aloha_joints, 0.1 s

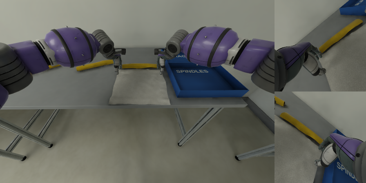R joints 124 30 -99 71 68 -55 47, 704 -141 901, 0 0 -100, 100 6 0, 42, tips 15 19 124, 21 75 125, 4 76 125, -12 76 122. L joints 122 27 -96 70 66 -57 48, 705 116 901, 0 0 -100, -100 6 0, 42, tips 15 -19 124, 21 -76 125, 4 -76 126, -12 -76 121. Torso joints 360. Base. Head 0 46. Camera 187 0 1240, 70 0 -72, 0 -100 0
[2.127, 0.476, -1.679, 1.217, 1.147, -0.992, 0.839, 0.44, 0.015, -0.019, 0.124, 0.021, -0.076, 0.125, 0.004, -0.076, 0.126, -0.012, -0.076, 0.121, 2.156, 0.524, -1.731, 1.234, 1.187, -0.958, 0.817, 0.44, 0.015, 0.019, 0.124, 0.021, 0.075, 0.125, 0.004, 0.076, 0.125, -0.012, 0.076, 0.122, 0.360, 0.000, 0.000, 0.000, 0.000, 0.800]

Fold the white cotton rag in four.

[2.149, 0.533, -1.698, 1.364, 1.104, -1.039, 0.955, 0.44, 0.015, -0.019, 0.124, 0.021, -0.076, 0.125, 0.004, -0.075, 0.125, -0.012, -0.076, 0.121, 2.177, 0.596, -1.737, 1.394, 1.131, -1.010, 0.933, 0.44, 0.015, 0.019, 0.124, 0.021, 0.075, 0.125, 0.004, 0.075, 0.125, -0.012, 0.076, 0.122, 0.361, 0.000, 0.000, 0.000, 0.000, 0.798]
